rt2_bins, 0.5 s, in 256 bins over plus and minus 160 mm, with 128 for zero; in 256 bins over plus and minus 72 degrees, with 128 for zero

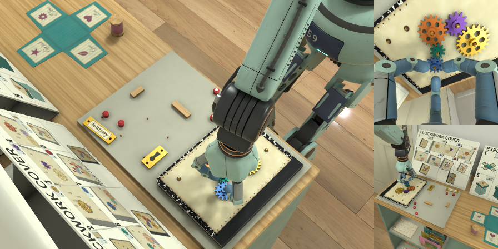R 523 194 851, 1 0 -100, -61 79 -1, 24, tips 0 -20 132, 17 10 132, -17 10 132. Camera 839 442 1713, -33 -39 -86, -80 60 3

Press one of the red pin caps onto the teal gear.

0 80 60 134 128 128 140 210 128 128 128 128 128 128 128 128 128
